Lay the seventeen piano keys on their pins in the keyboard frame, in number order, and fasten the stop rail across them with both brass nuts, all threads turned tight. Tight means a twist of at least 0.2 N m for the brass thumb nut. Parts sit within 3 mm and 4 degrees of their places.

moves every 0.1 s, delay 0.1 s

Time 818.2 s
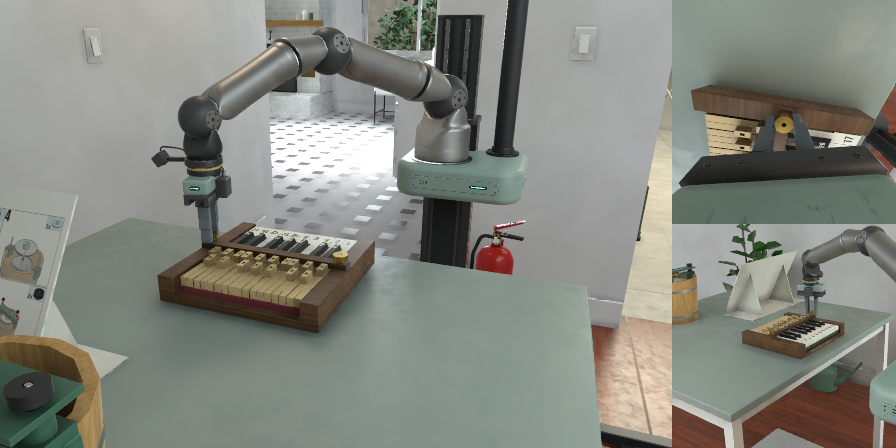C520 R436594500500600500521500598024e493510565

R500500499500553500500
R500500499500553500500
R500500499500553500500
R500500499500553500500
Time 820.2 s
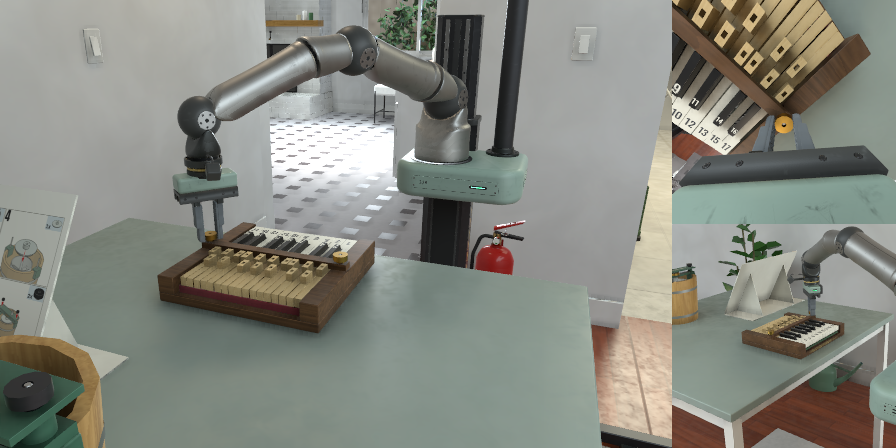C520 R436594500500600500408500461024e506509550

R500500499500552500500
R500500499500544500500
R500500499500533500512
R500500499500518500500
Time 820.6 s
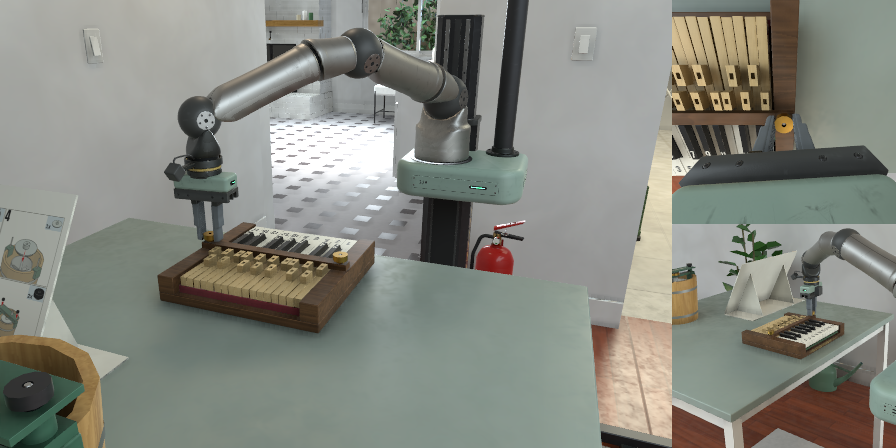C520 R436594500500600500409500540024e509511547

hold
hold
hold
hold
R500500501500478500500
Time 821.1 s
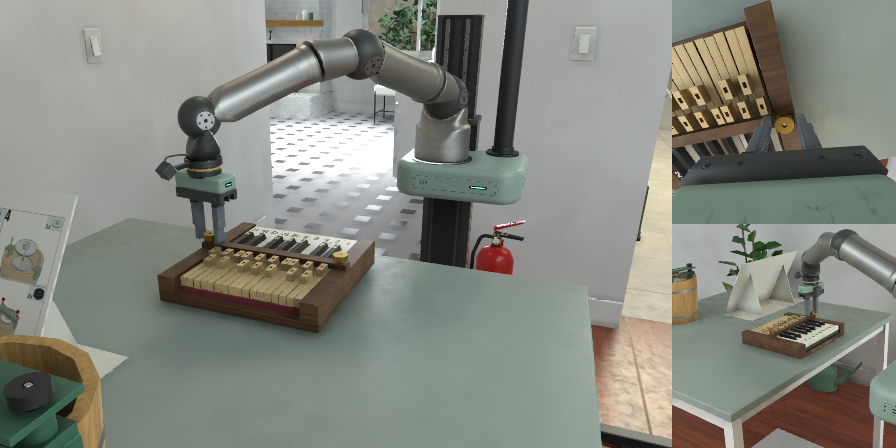C520 R436594500500600500413500549036e509511547

R500500500500455500500
R500500500500448500500
R500500500500447500500
R500500501500447500500
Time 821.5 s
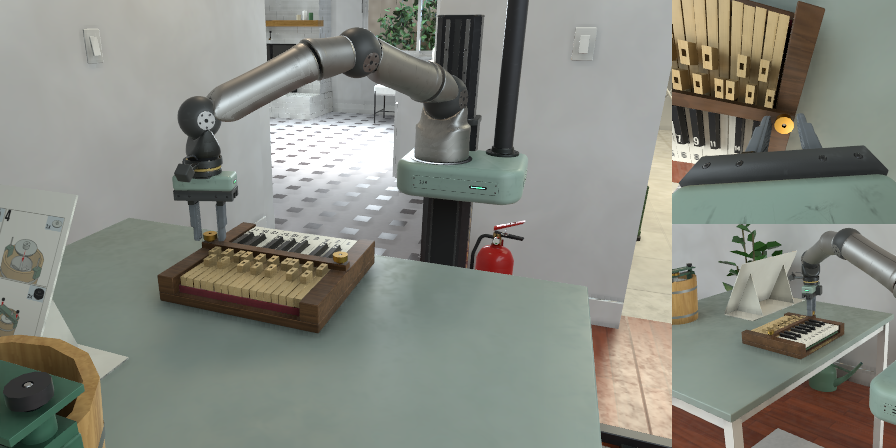C520 R436594500500600500400500497036e508510549

R500500500500448500500
R500500500500447500500
R500500500500447500500
R500500500500448500500
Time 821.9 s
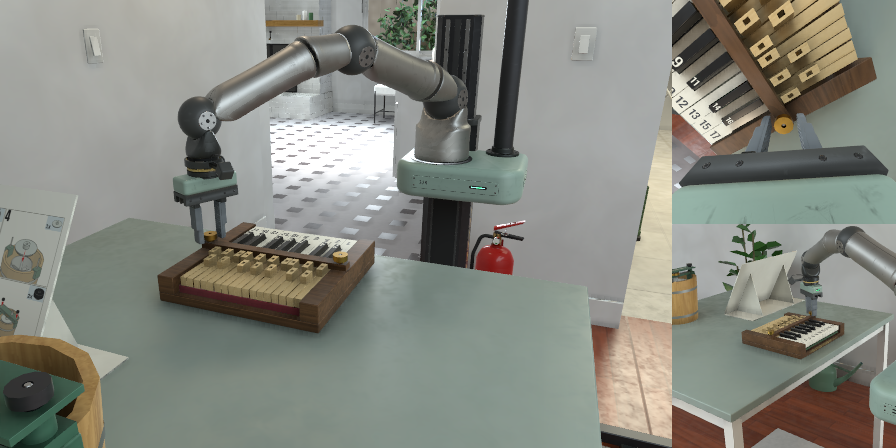C520 R436595500500600500434500425036e505509551

R500500500500447500500
R500500500500447500500e491499510
R500500500500448500500
R500500500500448500500
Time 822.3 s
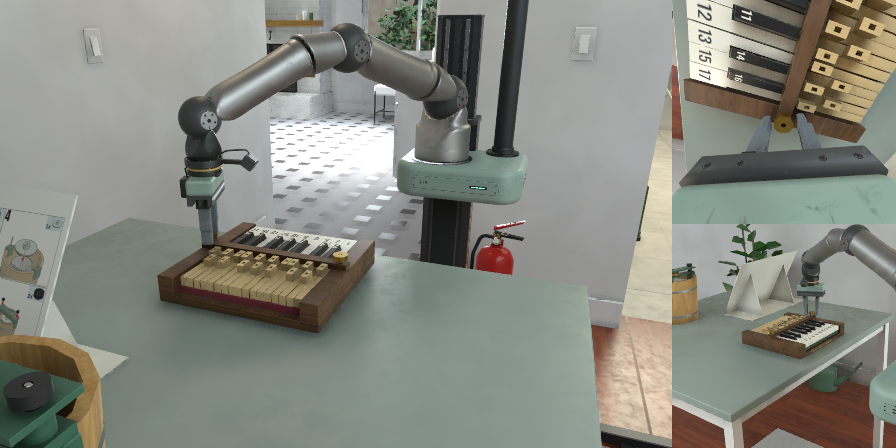C520 R436595500500600500510500400036e502508555

R500500500500447500500
R500500500500447500500
R500500501501447500500
R500500500501447500500
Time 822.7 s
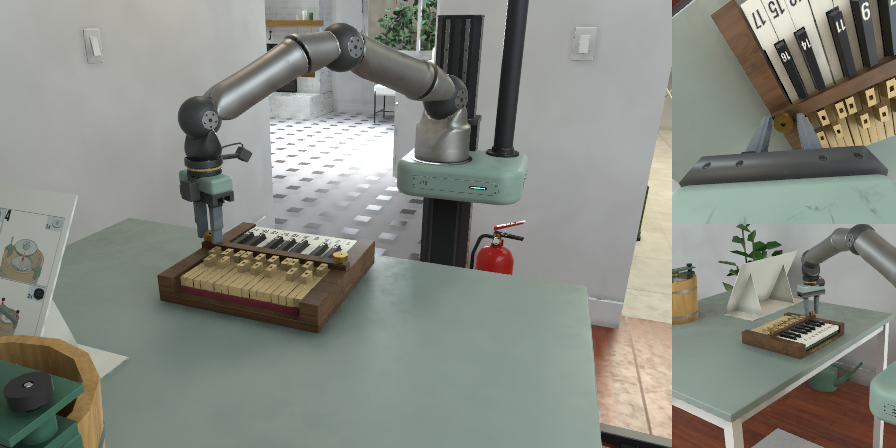C520 R436594500500600500579500439036e499508558

R500500500500448499500
R500500500500448499500
R500500500500447500500
R500500500500447500500
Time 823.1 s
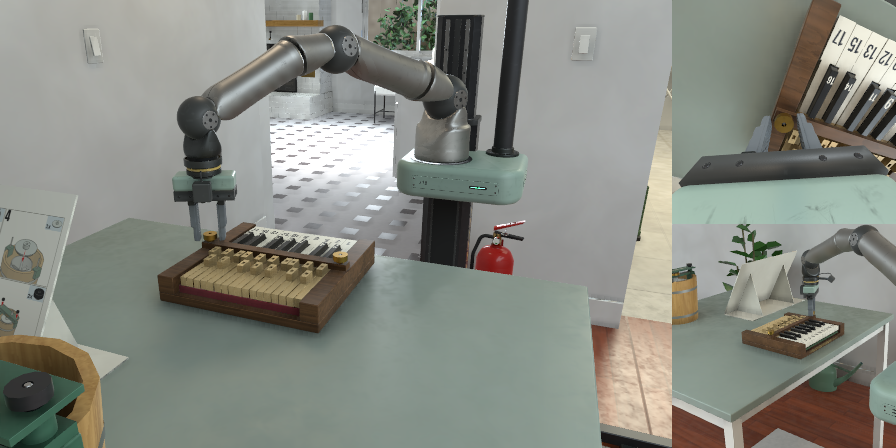C520 R436594500500600500596500526036e496509562

R500500500500448500500
R500500500500448500500
R501501500500447500500
R500501500500447500500
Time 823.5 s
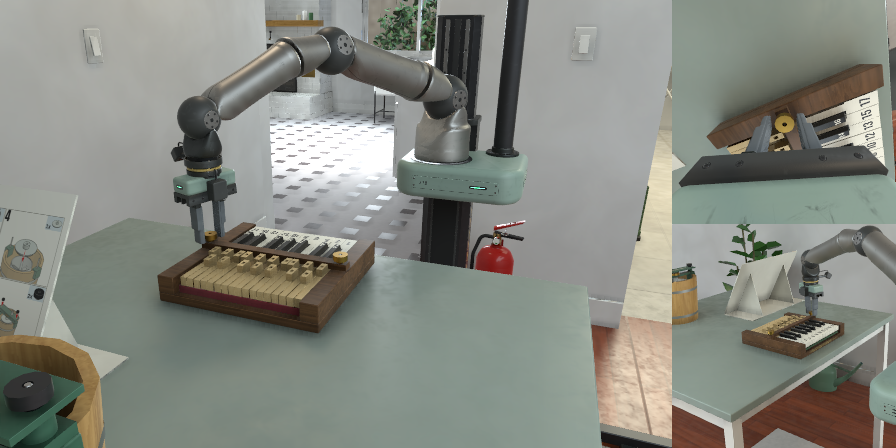C520 R436594500500600501547499588036e494510564

R500500500499449500500
R500500500499457500500
R499499500500467500500
R500500500500482500500
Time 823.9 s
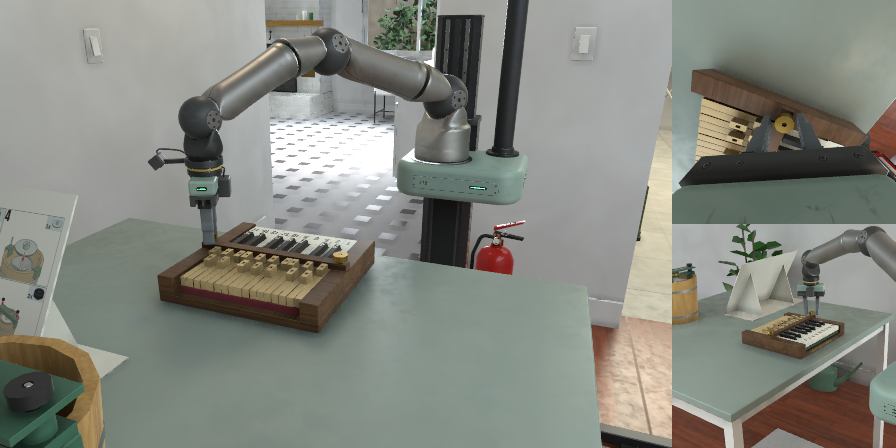C520 R436594500499600500484500599036e492511566

R500500500500495500500
hold
R500500499500500500477
hold
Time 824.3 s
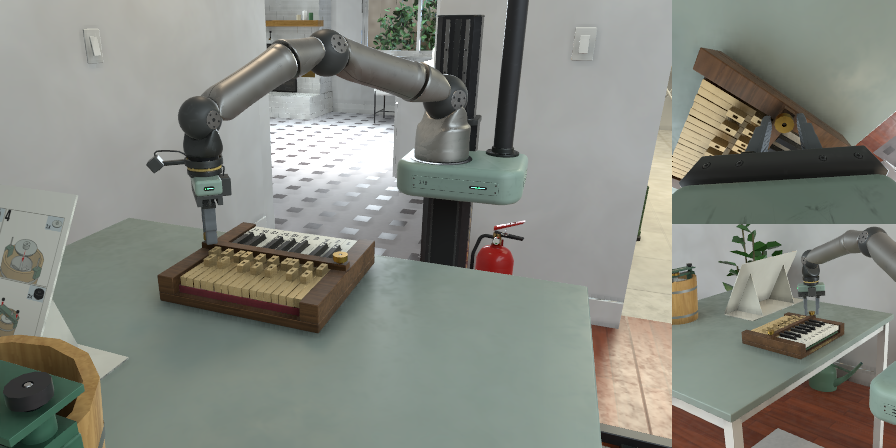C520 R436594500500600500468500595036e492511567

R500500500
hold
hold
hold
R500500500500523500500
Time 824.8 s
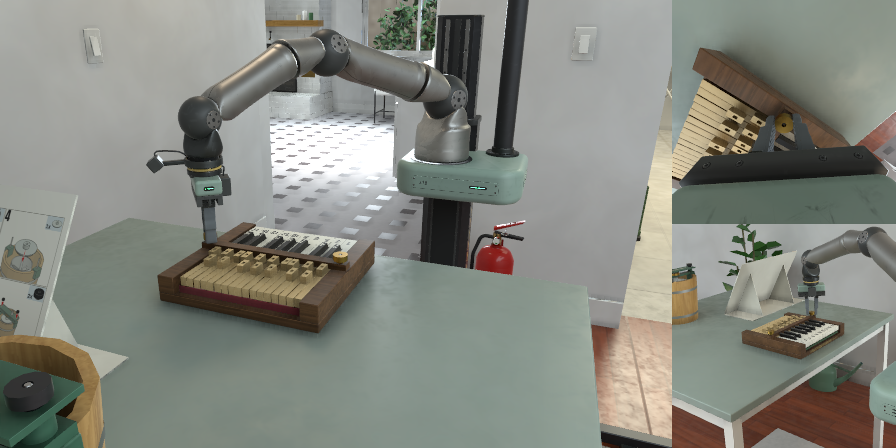C520 R436594500500600500468500595024e492511567

R500500500500546500500
R500500499500552500500
R500500499500552500500
R500500499500553500500
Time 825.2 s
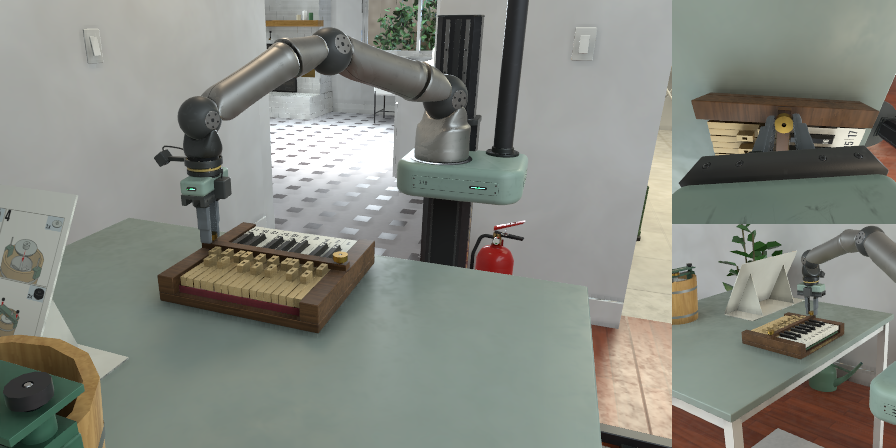C520 R436594500500600500532500595024e493510565

R500500499500553500500
R500500499500552500500
R500500499500553500500
R500500499500553500500
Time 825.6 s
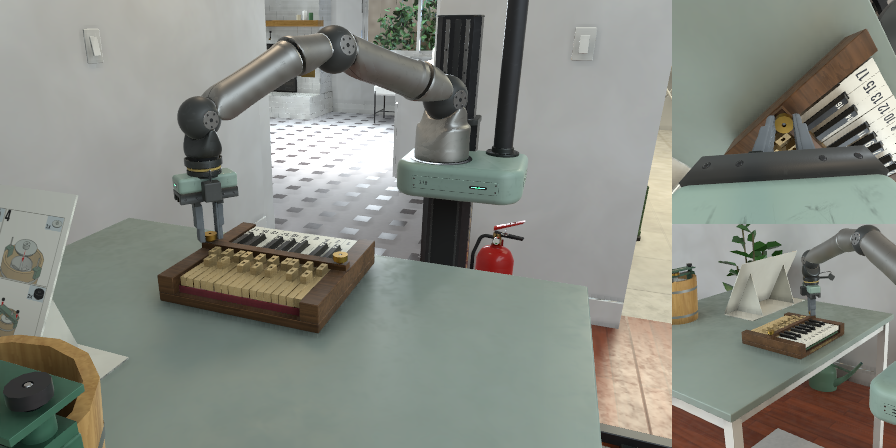C520 R436594500500600500591500542024e496509562

R500500499500553500500
R500500499500553500500
R500500499500552500500e504500495
R500500499500553500500
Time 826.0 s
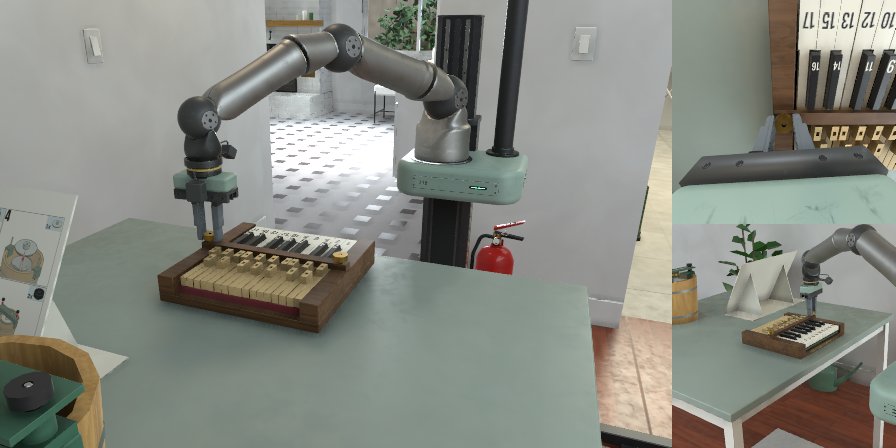C520 R436595500500600500593500462024e499508559

R500500499500553500500
R500500499500553500500
R500500499500553500500
R500500499500552500500
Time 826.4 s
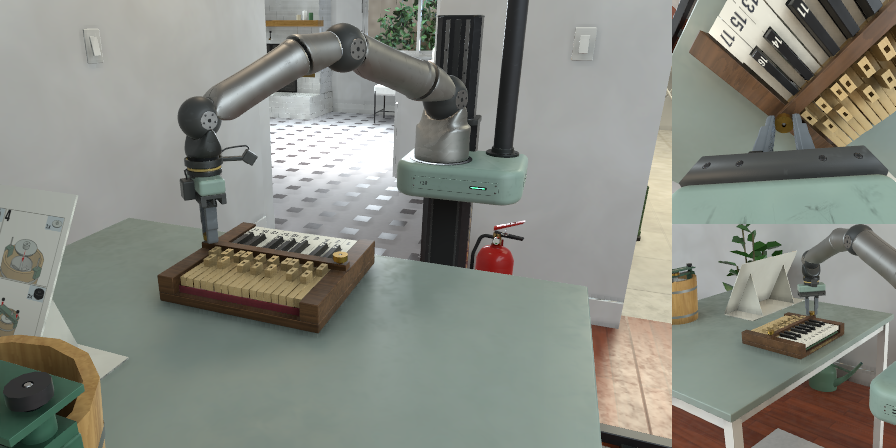C520 R436595500500600500526500403024e502508556

R500500499500552500500
R500500499500553500500
R500500499500553500500
R500500499500553500500
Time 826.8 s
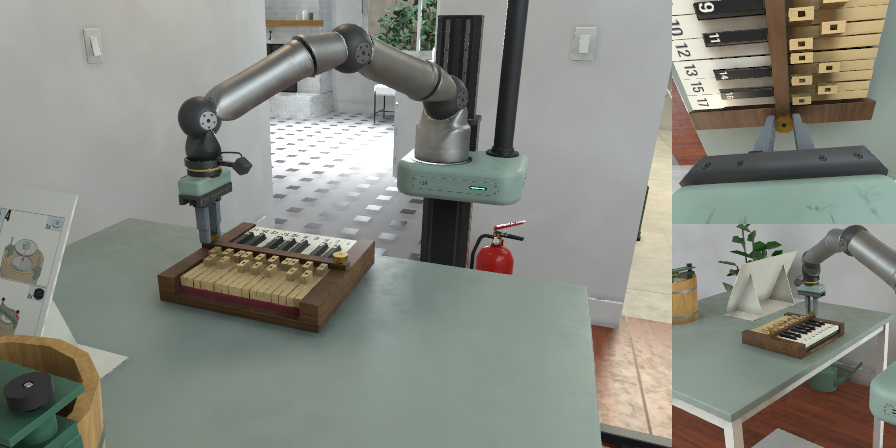C520 R436595500500600500447500415024e504509553

R500500499500553500500
R500500500500553500500
R500500500500552500500
R500500500500552500500
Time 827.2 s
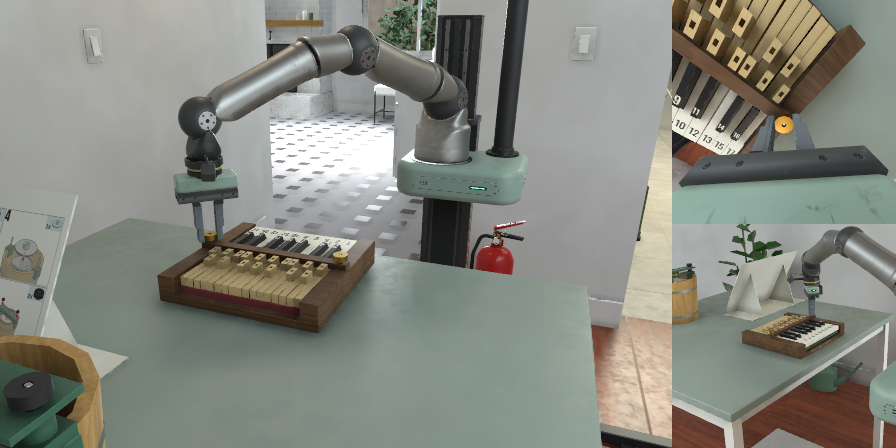C520 R436595500500600500404500471024e507509550

R500500499500552500500
R500500499500544500500
R500500500500533500512
R500500500500518500500
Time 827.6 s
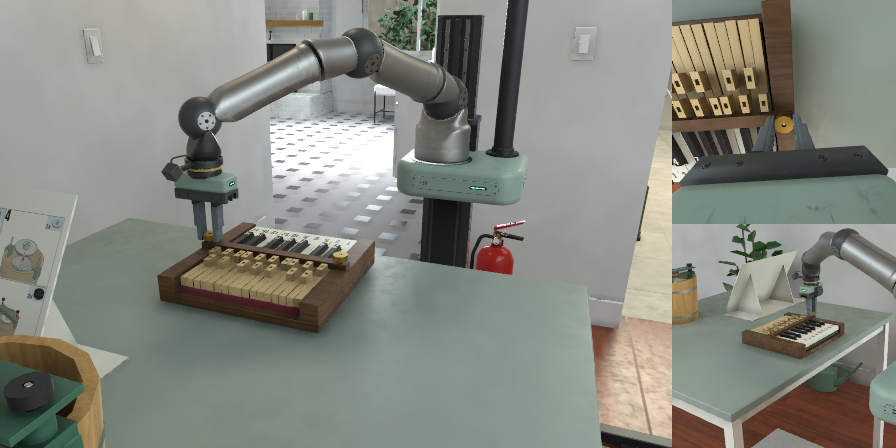C520 R436595500500600500411500545025e509511547

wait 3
R500500500
hold
hold
R500500500500478500500
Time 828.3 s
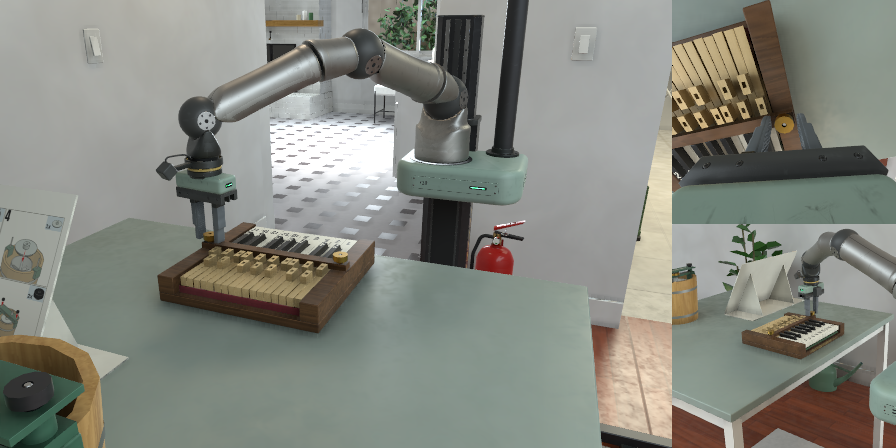C520 R436595500500600500413500549036e509511547

R500500500500455500500
R500500500500448500500
R500500500500447500500
R500500500500447500500
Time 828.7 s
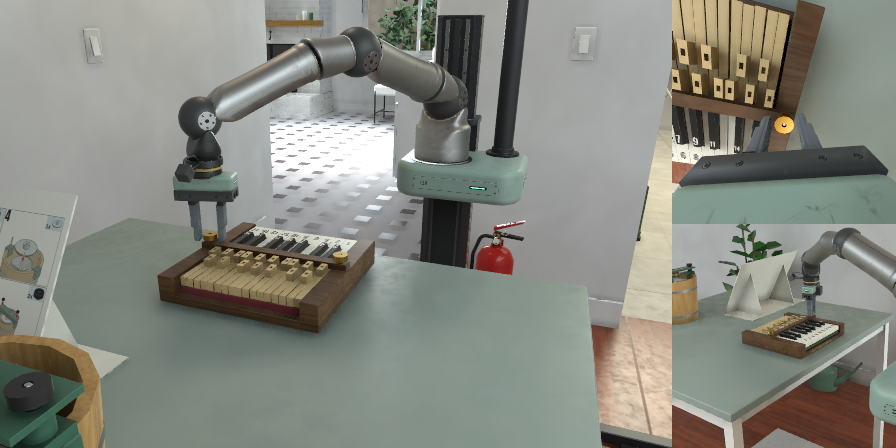C520 R436595500500600500400500497036e508510549

R500500500500448500500
R500500500500448500500
R500500500500448500500
R500500500500447500500
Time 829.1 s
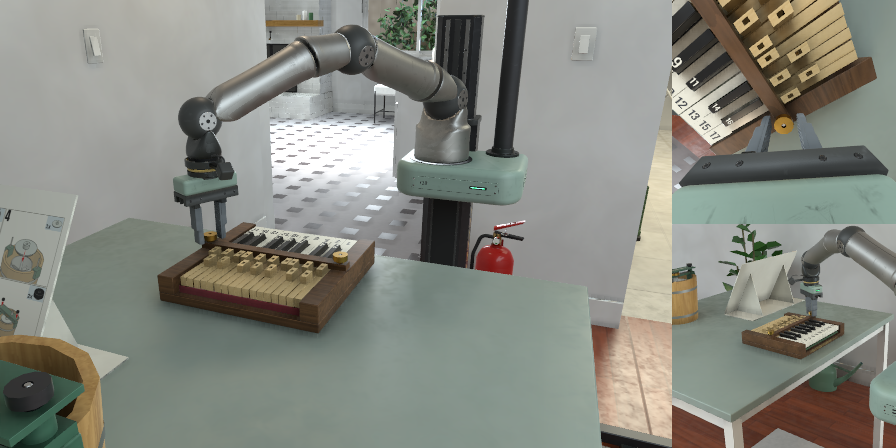C520 R436595500500600500434500425036e505509552

R500500500500447500500
R500500500500448500500
R500500500500448500500
R500500500500447500500
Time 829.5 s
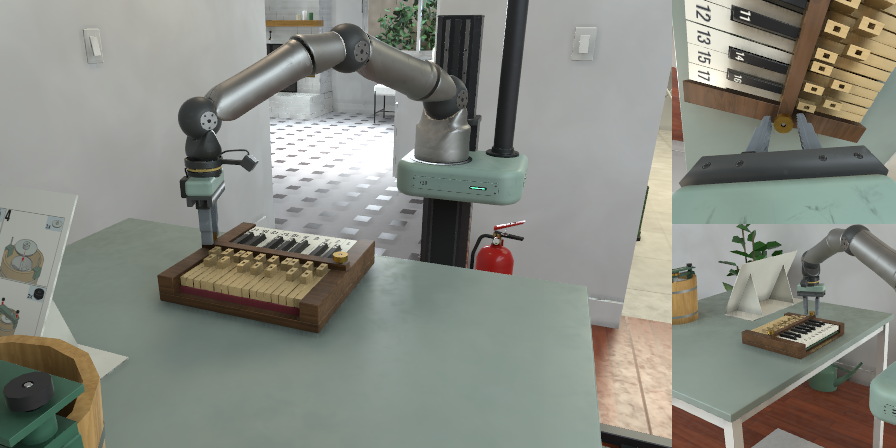C520 R436595500500600499509499400036e502508555

R500500500500447500500
R500500501501448500500
R500500500501448500500
R500500500500447500500
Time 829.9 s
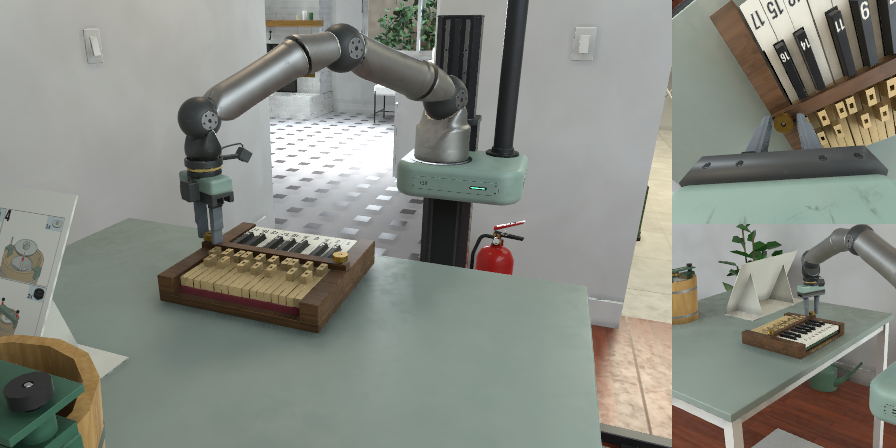C520 R436595500500600500579500438036e500508558

R500500500500447500500
R500500500500448500500
R500500500500448500500
R500500500500447500500
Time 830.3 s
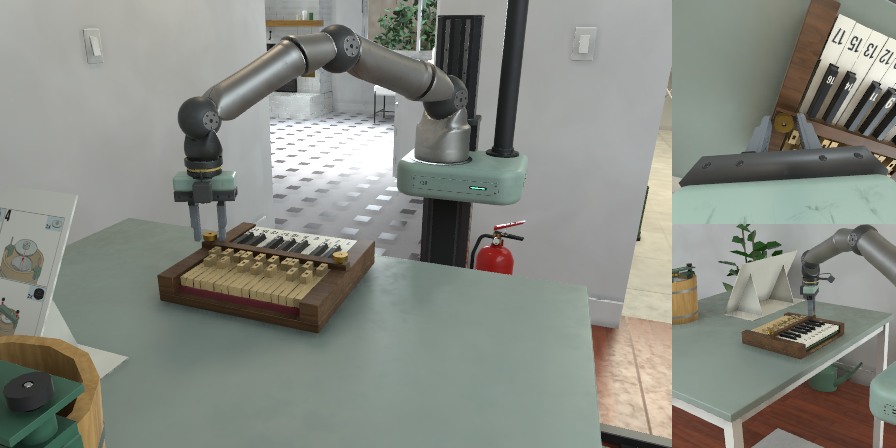C520 R436595500500600500599500515036e497509560

R500500500500447500500
R500500500500448500500
R500500500500448500500e491504509
R500500500500448500500
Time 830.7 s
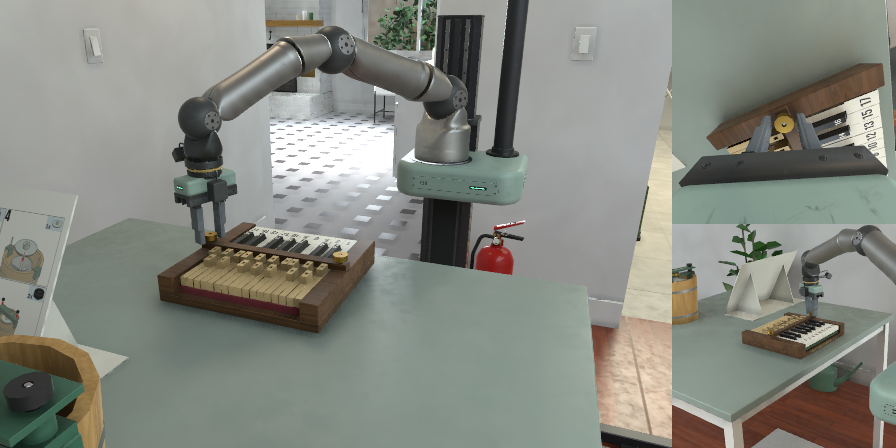C520 R436595500500600500557500582036e495510563

R499500500500449500500
R500500500500456500500
R500500500500467500500
R500500500500482500500
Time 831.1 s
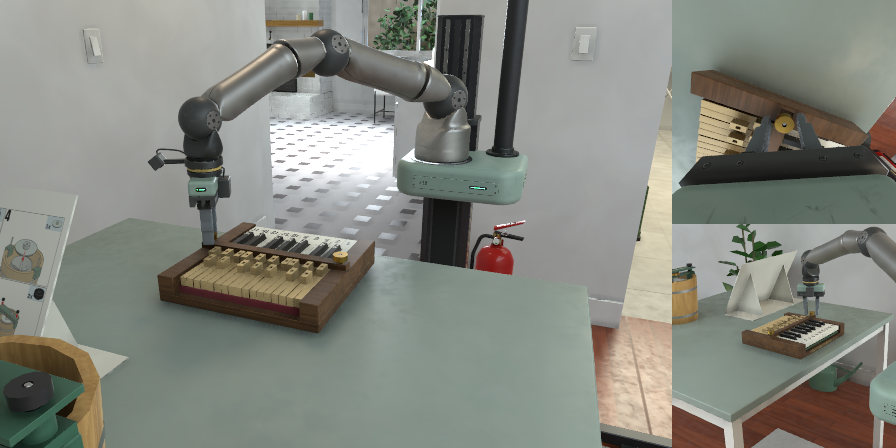C520 R436595500500600500485500599036e492511567

hold
hold
R500500500500501500477
hold
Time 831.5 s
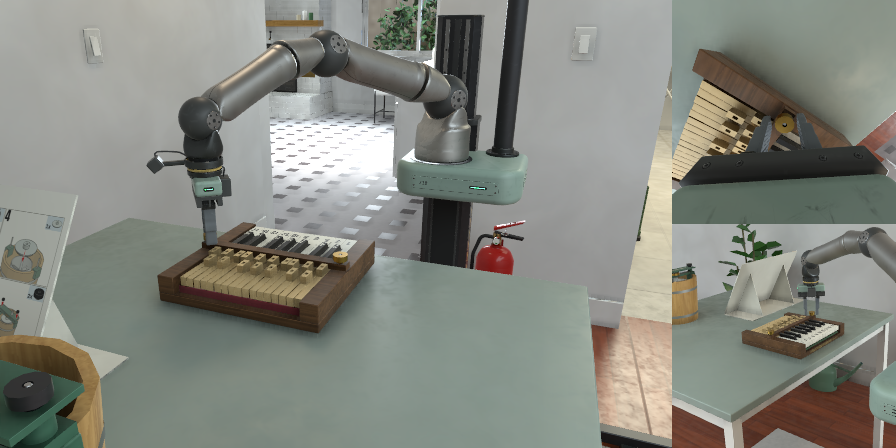C520 R436595500500600500469500595036e491512567

hold
hold
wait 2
R500500500500522500500
R500500500500545500500
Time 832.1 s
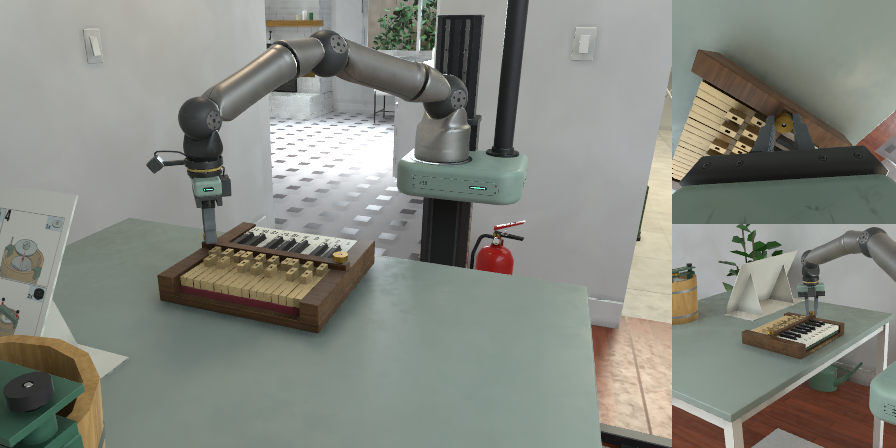C520 R436595500499600500470499595024e491512567

R500500499499552500500
R500500499500553500500
R500500499500553500500
R500500499500552500500
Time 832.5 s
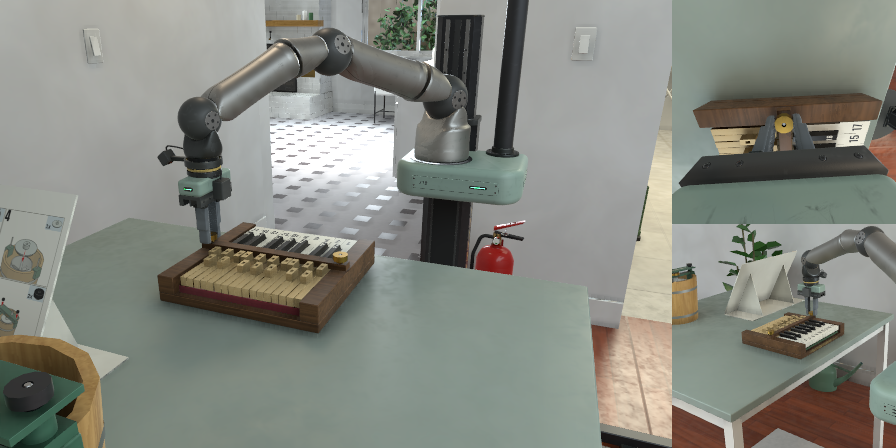C520 R436595500500600500543500590024e494510564

R500500500500552500500
R500500499500553500500
R500500499500553500500
R500500499500552500500
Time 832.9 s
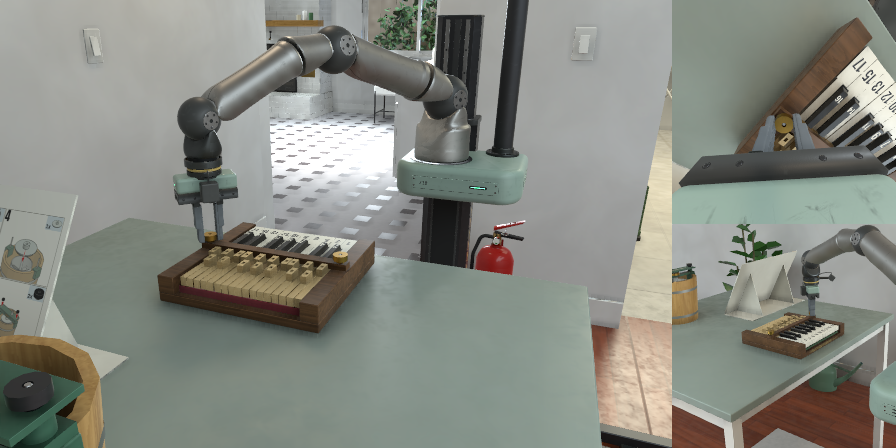C520 R436595500500600500595500531024e496509562

R500500499500552500500
R500500499500553500500
R500500499500553500500
R500500499500552500500
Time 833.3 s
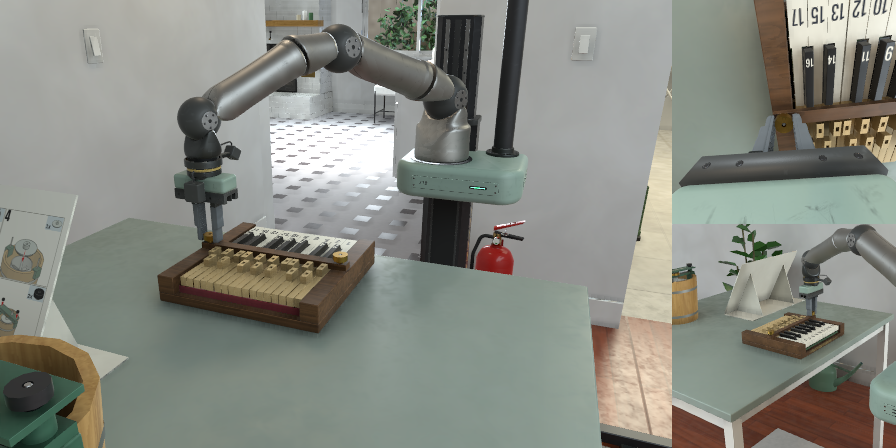C520 R436595500500600500588500452024e499509559

R500500499500552500500
R500500499500553500500
R500500499500553500500
R500500499500553500500
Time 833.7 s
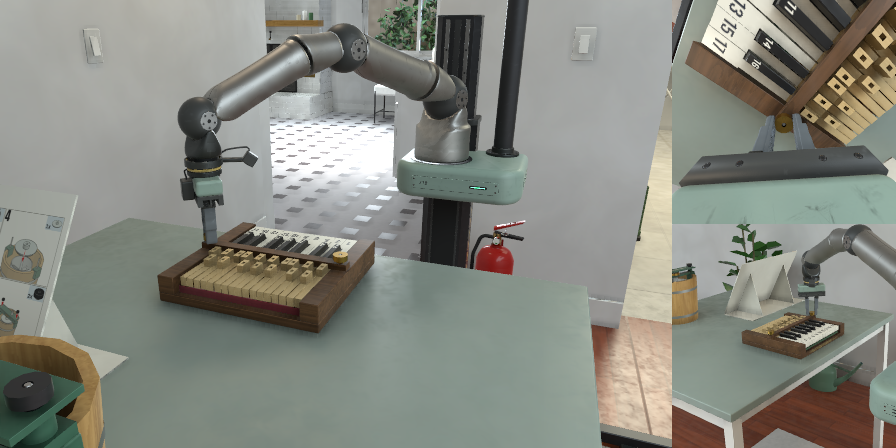C520 R436595500500600500525500403024e502508556

R500500499500552500500
R500500499500552500500
R500500499500553500500
R500500500500553500500
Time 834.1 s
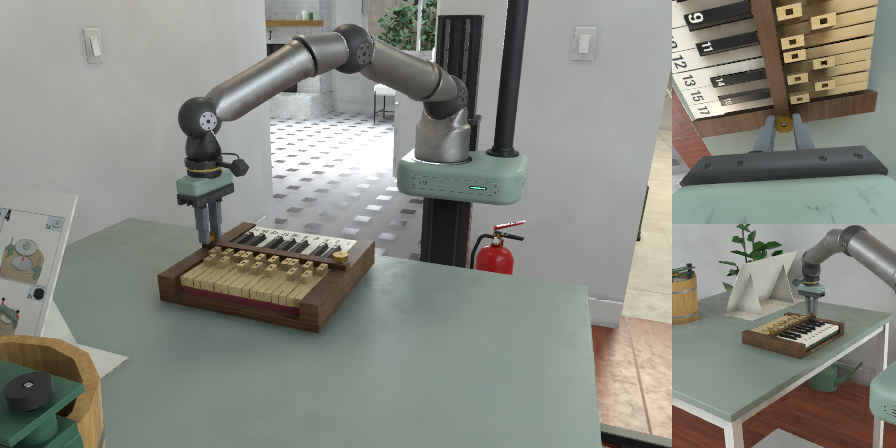C520 R436595500500600499447500415024e504509552

R500500500500553500500
R500500499500552500500
R500500499500552500500
R500500500500551500500
